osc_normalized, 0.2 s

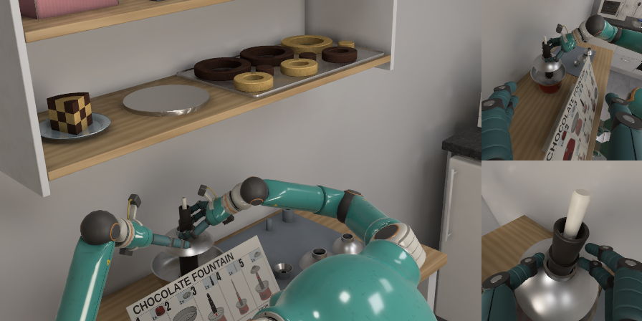R 580 -57 1114, 72 42 -55, 59 -79 18, 52, tips 0 -33 144, 12 42 147, -12 30 147. L 385 181 1253, 35 -75 -56, -91 -42 0, 126, tips 0 75 145, 12 -74 147, -12 -74 147. Base. Camera -709 924 2002, 67 -62 -40, -69 -72 -4

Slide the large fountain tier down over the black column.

[-0.007, -0.003, -0.006, 0.000, 0.000, 0.000, 0.41, 0.000, 0.000, 0.000, 0.000, 0.000, 0.000, 0.000, 0.000, 0.000, 0.000, 0.000, 0.000, 0.000, 0.000, 0.000, -1.00, 0.000, 0.000, 0.000, 0.000, 0.000, 0.000, 0.000, 0.000, 0.000, 0.000, 0.000, 0.000]
